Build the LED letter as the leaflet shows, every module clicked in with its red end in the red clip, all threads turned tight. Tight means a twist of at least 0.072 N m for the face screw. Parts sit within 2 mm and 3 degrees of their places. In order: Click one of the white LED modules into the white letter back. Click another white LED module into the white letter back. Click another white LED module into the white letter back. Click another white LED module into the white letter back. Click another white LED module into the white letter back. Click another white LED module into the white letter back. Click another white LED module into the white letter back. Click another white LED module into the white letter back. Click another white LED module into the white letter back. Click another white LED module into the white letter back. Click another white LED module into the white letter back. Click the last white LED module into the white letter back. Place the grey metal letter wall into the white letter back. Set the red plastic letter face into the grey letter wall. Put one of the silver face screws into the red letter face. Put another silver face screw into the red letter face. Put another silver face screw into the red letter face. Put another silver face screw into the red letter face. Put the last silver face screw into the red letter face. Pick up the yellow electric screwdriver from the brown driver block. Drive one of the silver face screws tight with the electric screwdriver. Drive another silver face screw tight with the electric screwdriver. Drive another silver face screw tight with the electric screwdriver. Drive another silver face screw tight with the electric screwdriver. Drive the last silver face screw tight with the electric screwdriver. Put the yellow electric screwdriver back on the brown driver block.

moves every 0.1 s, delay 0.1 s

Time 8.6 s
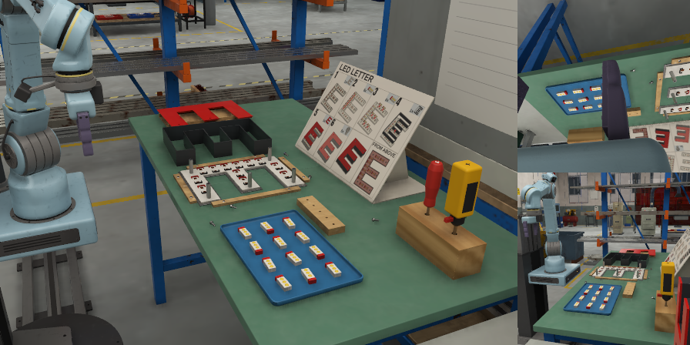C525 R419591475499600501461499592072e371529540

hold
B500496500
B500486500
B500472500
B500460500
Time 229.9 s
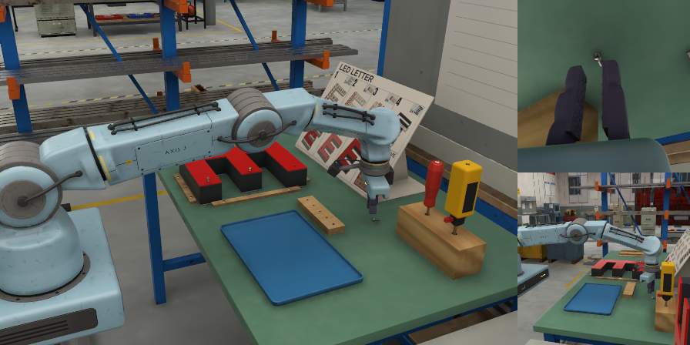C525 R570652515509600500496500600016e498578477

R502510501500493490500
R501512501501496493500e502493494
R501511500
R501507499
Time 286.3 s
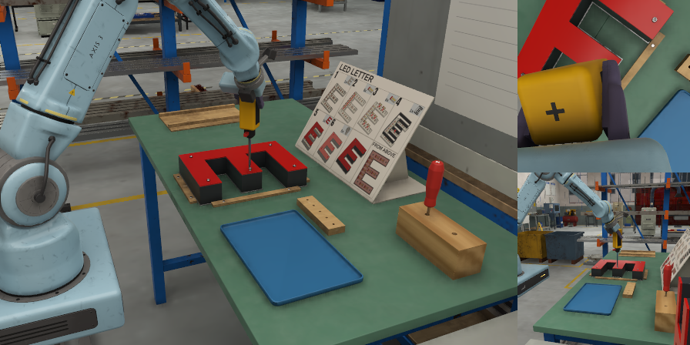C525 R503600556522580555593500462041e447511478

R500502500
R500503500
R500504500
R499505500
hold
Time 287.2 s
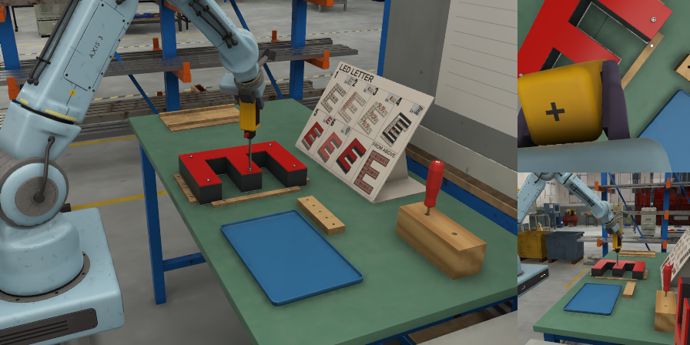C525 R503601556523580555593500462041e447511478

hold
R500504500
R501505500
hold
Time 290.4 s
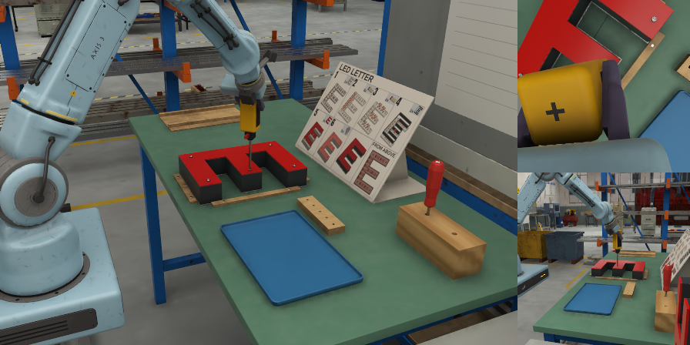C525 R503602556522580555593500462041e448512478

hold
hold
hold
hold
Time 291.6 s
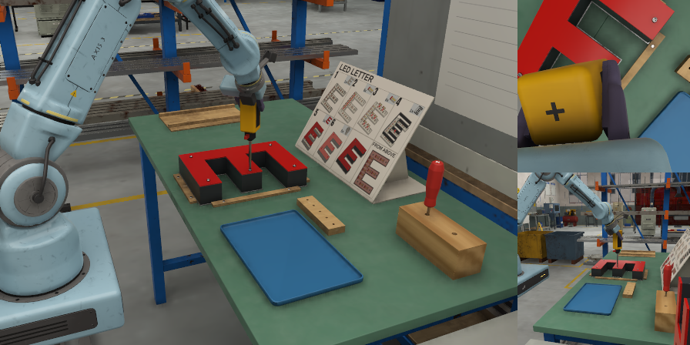C525 R503602556522580556593500463041e449512478

hold
hold
hold
R501504500500499501500
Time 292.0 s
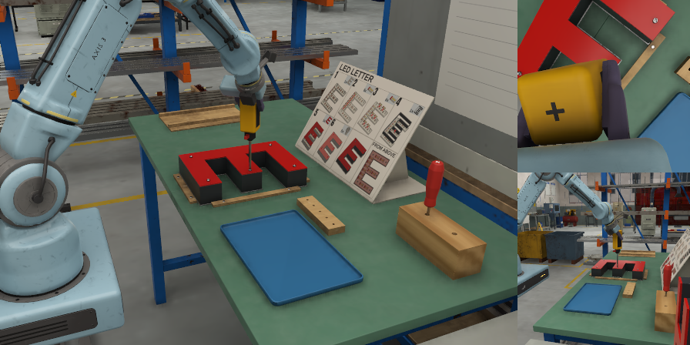C525 R503602556521580556593500464041e449512478

R500502501500496501500
R500501501499496501500
R499500501
R499498500500499500500
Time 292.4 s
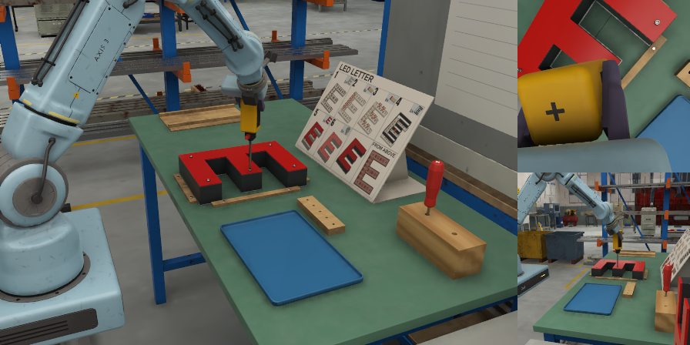C525 R504602557518580557595501468041e450513477

R499496500
R500495500
hold
hold
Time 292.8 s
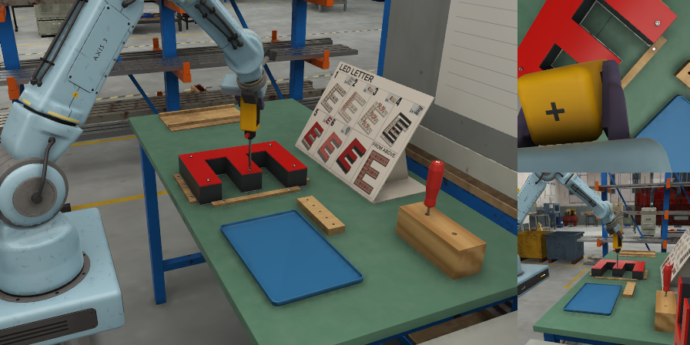C525 R503601557518580557595501469041e450512477

hold
R500497500
R500493500
R500482498
R503472495500501500500
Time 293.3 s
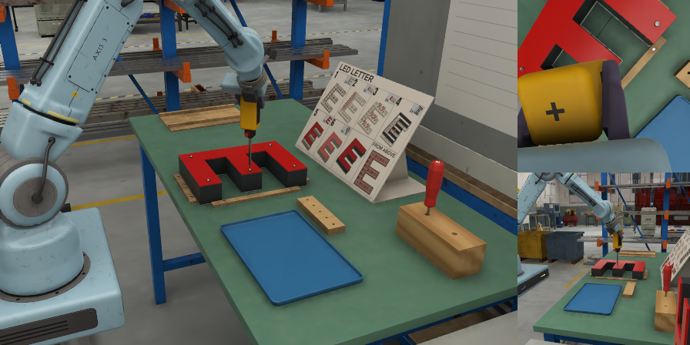C525 R503599557518580557595501469041e448511477

R512470484500504500500
R523474472500507500500
R531485462500509500500
R534494458500510500500
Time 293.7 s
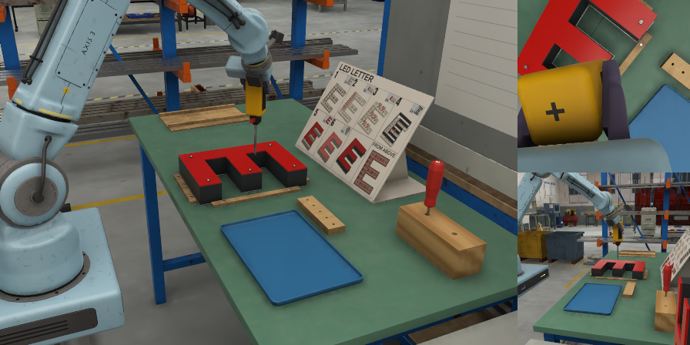C525 R512587546523580555592501460041e445507471

R535500457500511500500
R534500457500511500500
R534499457500511500500e511500485
R535499457500511500500
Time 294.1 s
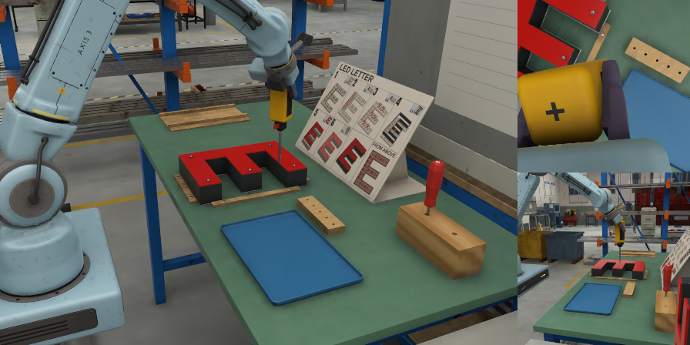C525 R525587530531580551585501448041e449507465

R535499456500511500500
R534499457500510501500
R535499458500510500500
R538500458500511500500
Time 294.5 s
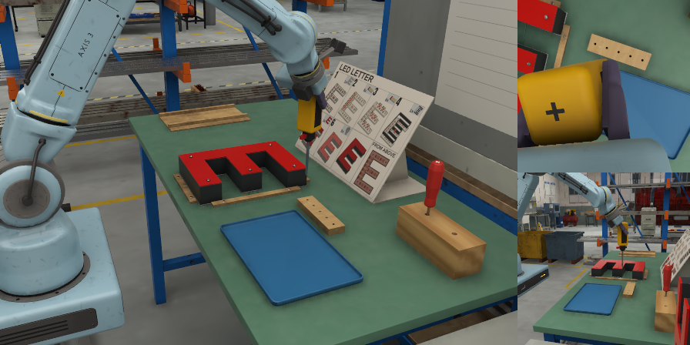C525 R540587511538581545576501435041e454508460

R538500460500511500500
R539499462500510500500
R542499463500510500500
R543499466500510499500
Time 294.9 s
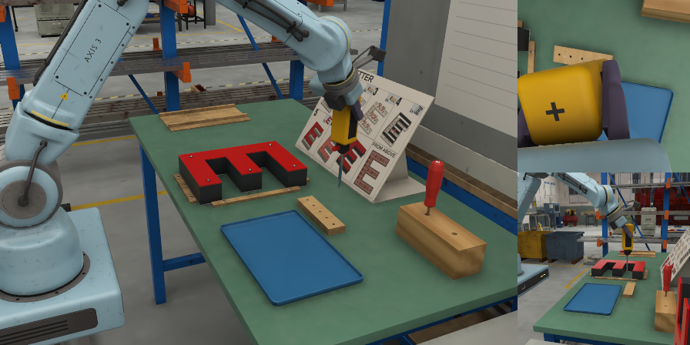C525 R557587494545581539565501424041e462513458

R545499469500510499500
R547499471500510500500
R548499476500509500500
R550499479500508499500
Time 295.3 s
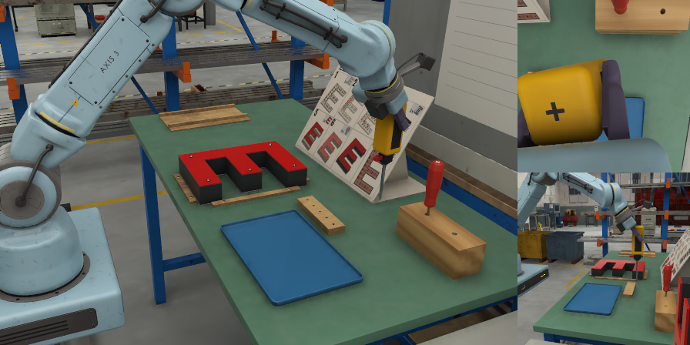C525 R580587479550581530551500414041e475523459

R547499483500507499500
R544499485500507499500
R538502488500506499500
R533507489500505499500
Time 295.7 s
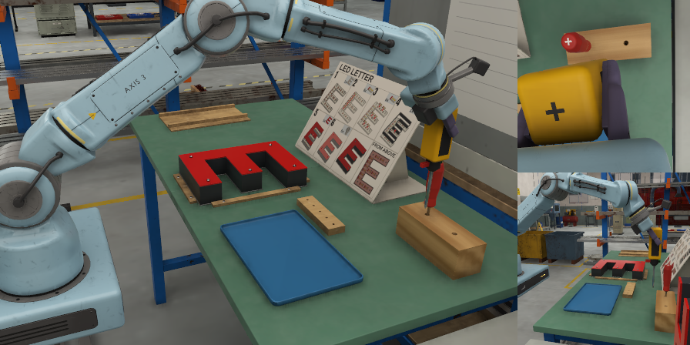C525 R597587473553581525543500410041e489541458

R529512490500505499500
R518519494
R506522498500501500500
R500514500
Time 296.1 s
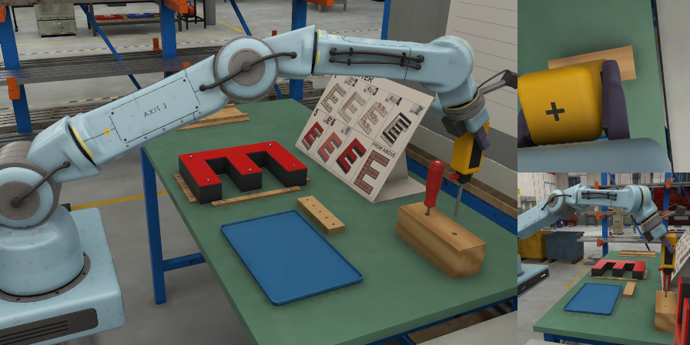C525 R607595470555580522538499408041e497554456

hold
R499499500
hold
hold
R500500497
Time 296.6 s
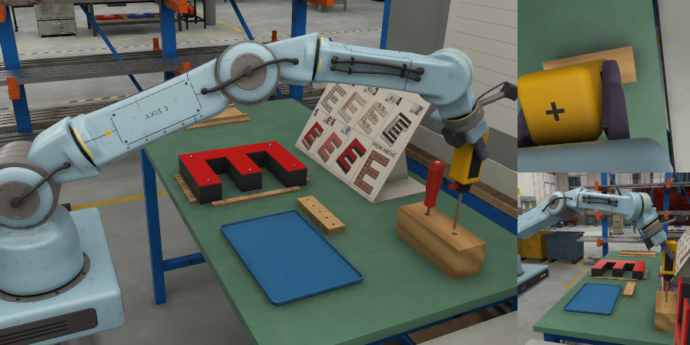C525 R607597470555581522538499407041e497554456

R501500494
R501502494
R500503498
R499504500
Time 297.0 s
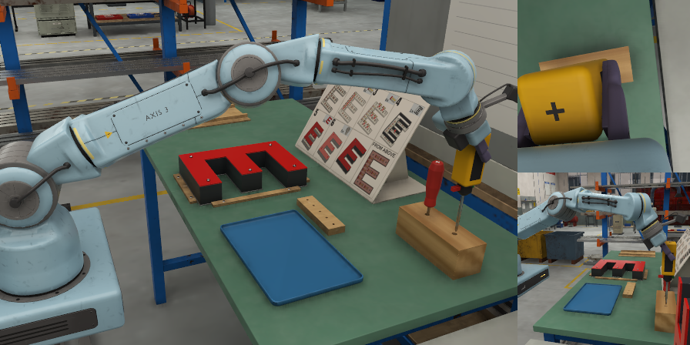C525 R607598468555581522538499407041e497554455

R499504500
R499503500
R500503500
hold
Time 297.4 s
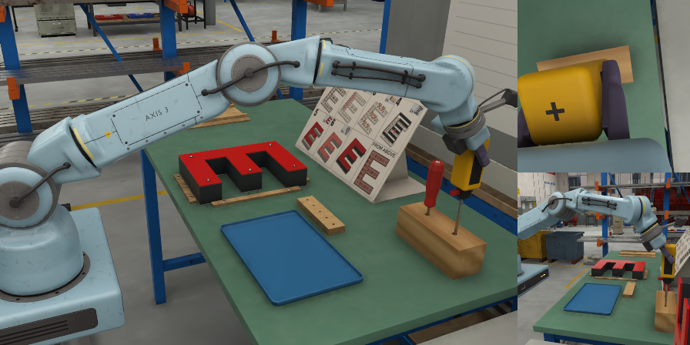C525 R607600468555581522538499407041e497554455

hold
hold
R499511500
R500523500
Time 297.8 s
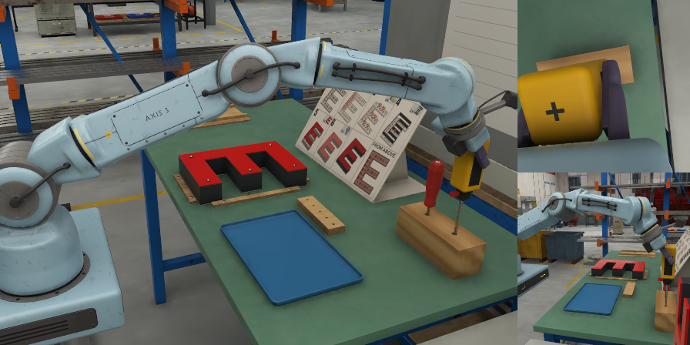C525 R607602468555580523538500407041e497554455

R500529500
R502539500
R503546500
R505541502
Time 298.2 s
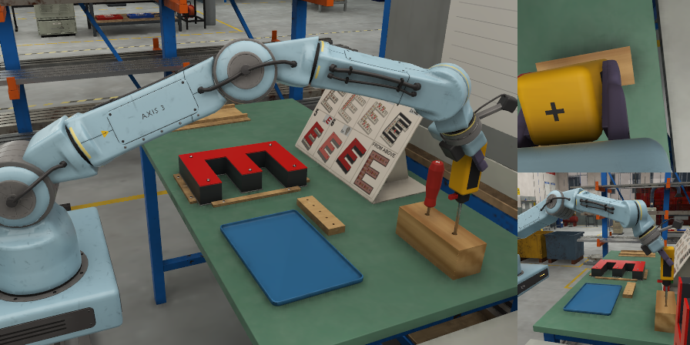C525 R607610467555580523538501407041e498557456

R499503500
hold
hold
hold
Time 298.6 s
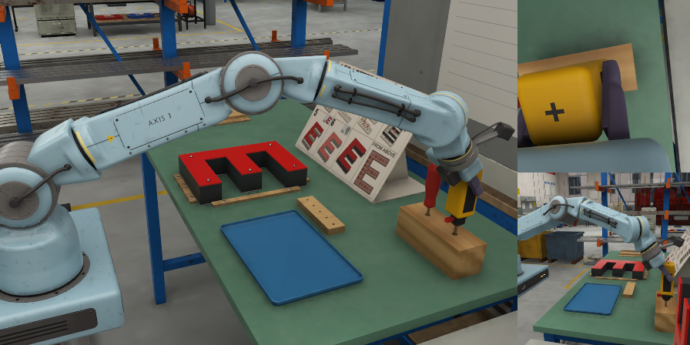C525 R607615468555581522538500407041e498558456

R500499500500500499515
hold
hold
hold
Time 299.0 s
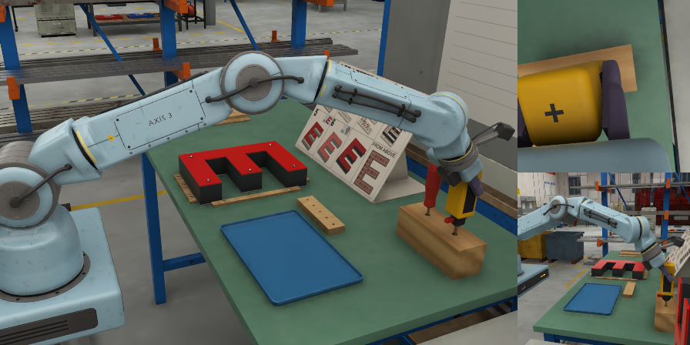C525 R607615468556580522538499407056e498557456

R500499500
R501488498
R501474496
R500461495
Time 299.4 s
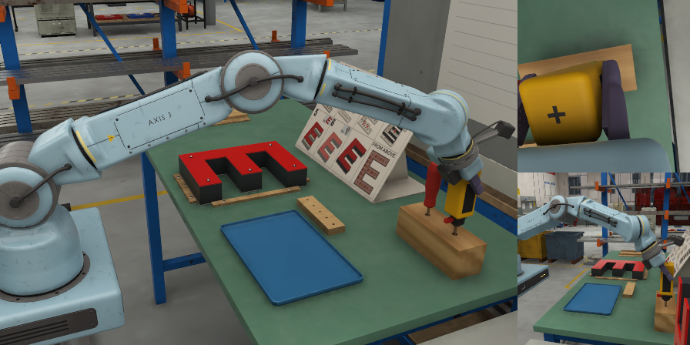C525 R608611467556580522538499408056e498556456

R498454496
R488467494
R478486490
R472494489e478459495
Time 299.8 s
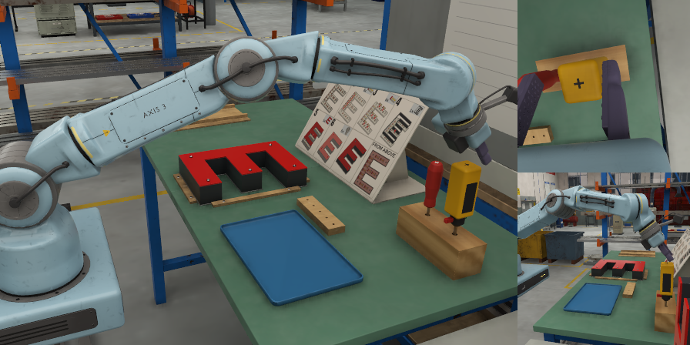C525 R604596465556580522538499407056e493545455

R472496489
R474497489
R481499493
hold
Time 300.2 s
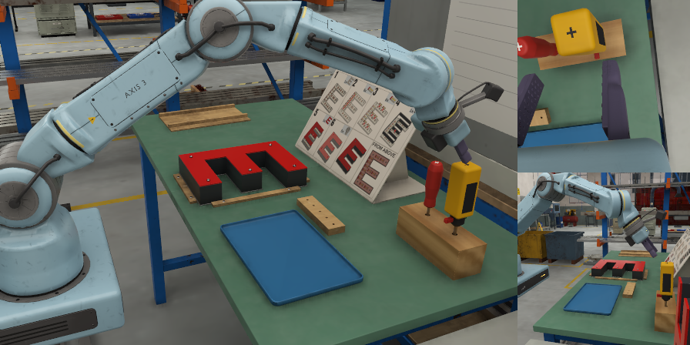C525 R593594460556580522538499408056e484532452

R499500499500500501500
hold
hold
hold
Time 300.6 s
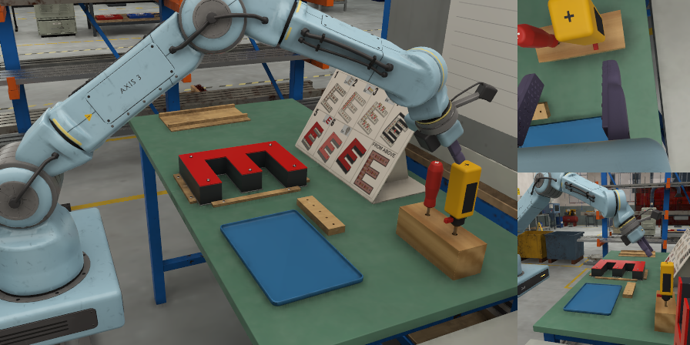C525 R592594460555580522538499408056e484532452

hold
R500500500
hold
hold
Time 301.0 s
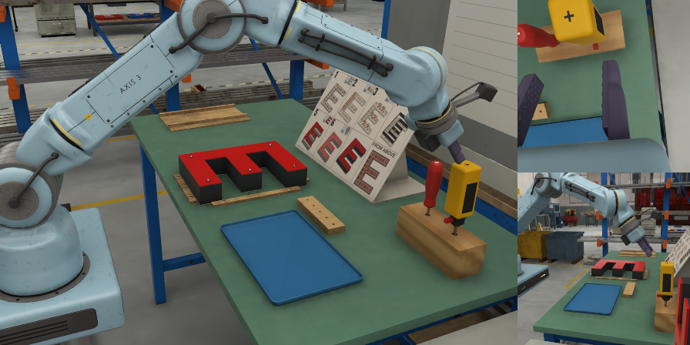C525 R592594460555580522538499408056e484532452

hold
hold
hold
